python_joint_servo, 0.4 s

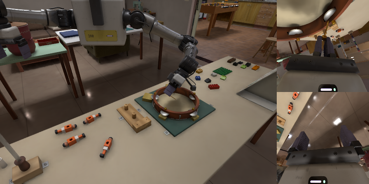R joints 106 50 -92 103 102 -97 54, 512 -258 351, 0 0 -100, 0 -100 0, 94. L joints 2 67 -8 108 95 -61 90, 453 399 123, 35 -57 -75, 89 -6 46, 10. Torso joints 307. Base. Camera 1088 254 574, -82 -1 -58, -1 100 0
right.servo_j([1.850, 0.867, -1.614, 1.792, 1.785, -1.695, 0.934])
right.gripper.move(0.094)
left.servo_j([0.038, 1.165, -0.139, 1.877, 1.658, -1.062, 1.569])
left.gripper.move(0.010)
torso.move(0.307)
base.move(0.000, 0.000, 0.000)

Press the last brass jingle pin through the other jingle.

right.servo_j([1.849, 0.866, -1.615, 1.793, 1.784, -1.694, 0.936])
left.servo_j([-0.431, 0.952, 0.387, 1.891, 1.987, -1.082, 1.523])
left.gripper.move(0.000)
